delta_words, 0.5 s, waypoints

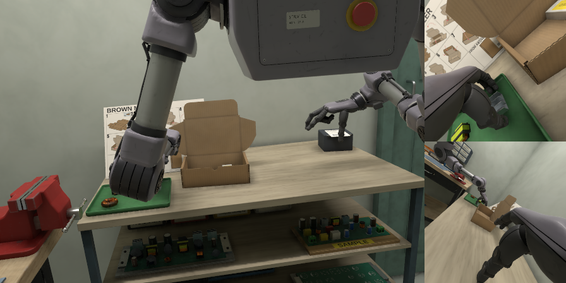R 368 269 1047, -41 91 6, -90 -41 14, 96, tips 15 -12 123, 26 106 124, 5 106 126, -11 40 66, -27 38 60. L -224 398 1011, -12 99 -1, 7 0 -100, 60, tips 15 -9 125, 24 -84 126, 5 -85 125, -11 -40 66, -27 -38 59. Base. Camera 1268, -2 25 97, 100 8 0

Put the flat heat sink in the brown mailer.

R right 1 near 1t500500500i500500500m500500500r500499500l500499500 L down 1 tipaway 0 close 22t500488500i499513500m500514500r500500499l500500500 B500500500
